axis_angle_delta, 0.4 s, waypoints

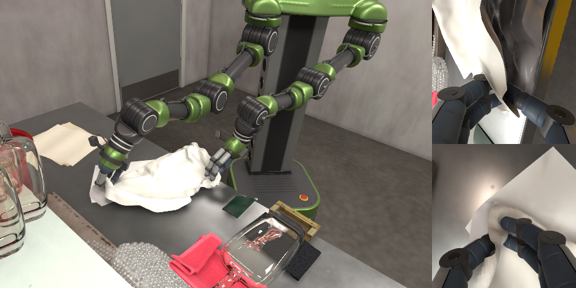R 634 -762 797, -21 -31 -93, -87 50 4, 0, tips 0 -4 146, 12 5 148, -12 5 147. L 590 -452 784, 43 -65 -62, -51 39 -76, 0, tips 0 5 143, 12 -6 146, -12 -3 146. Camera 1350 -570 1403, -83 13 -55, 11 99 7

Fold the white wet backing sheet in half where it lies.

right position: 0.0 0.0 0.1; rotation: -0.32 0.19 -0.93 0.1; thumb: 0.0 1.7 -0.9; index: 0.0 -1.5 -0.8; middle: 0.0 -1.2 -0.6
left position: -0.1 0.1 0.0; rotation: -0.31 0.76 0.57 1.5; thumb: 0.0 -0.9 -0.5; index: 0.0 1.0 -0.5; middle: 0.0 1.0 -0.5
